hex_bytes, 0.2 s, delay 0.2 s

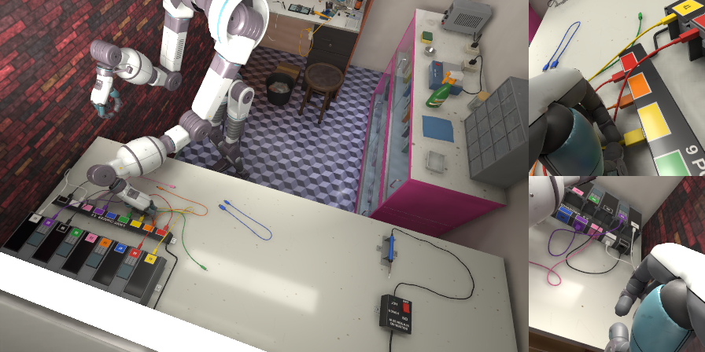R -630 903 831, 0 100 0, -46 0 -89, 2, tips 24 42 133, 27 75 135, 9 54 93. L -465 1092 425, -2 99 -11, -98 0 19, 0, tips 24 -48 134, 27 -66 136, 8 -54 93. Base. Camera 1102, 4 86 50, 100 -5 0

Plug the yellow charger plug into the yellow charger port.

800800800800800800FC38008008008008008008008008008367F880C800800800FFF80C7CA7E280D8347E38018007EC800800800
